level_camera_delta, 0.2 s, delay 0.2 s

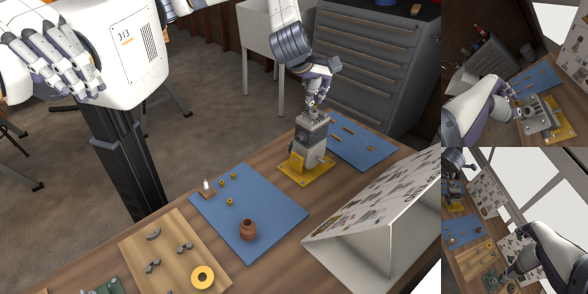R -240 174 361, 0 100 0, 91 0 -41, 96, tips 15 -12 123, 21 106 124, 4 106 125, -13 107 122, -28 104 102. L 211 449 652, 0 100 0, -77 0 -64, 9, tips 15 -30 124, 15 -63 126, 6 -43 74, -10 -41 65, -22 -40 59. Base. Camera 668, -7 67 74, 99 10 0

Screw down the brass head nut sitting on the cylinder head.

R500500501 L500500501500500501497t500497500i500503500m500500500r500501501l501501501 B500500500
